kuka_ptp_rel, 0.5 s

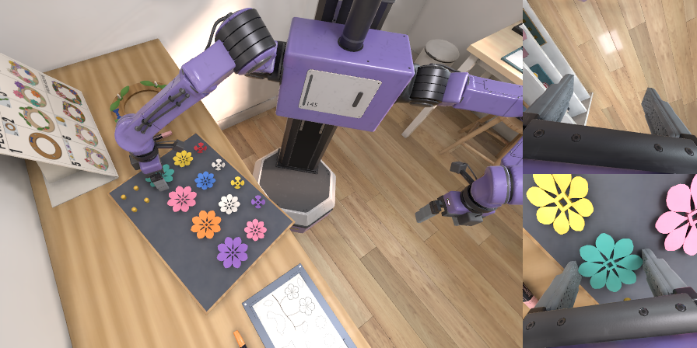R joints 136 -6 -47 112 63 -58 1, 393 -483 24, 0 0 -100, 84 55 0, 84. L joints 140 79 48 124 64 112 -169, 402 328 89, 0 0 -100, -11 99 1, 94. Torso joints 624. Base. Camera 721 -151 739, -48 -3 -88, -17 98 6

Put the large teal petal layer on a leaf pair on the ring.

R: PTP_REL {A1 2.91, A2 -1.82, A3 -2.10, A4 1.23, A5 -0.92, A6 -3.30, A7 -0.79}
R: GRIP(79.0)
L: PTP_REL {A1 0.15, A2 0.20, A3 -0.01, A4 0.09, A5 -0.13, A6 0.20, A7 -0.14}
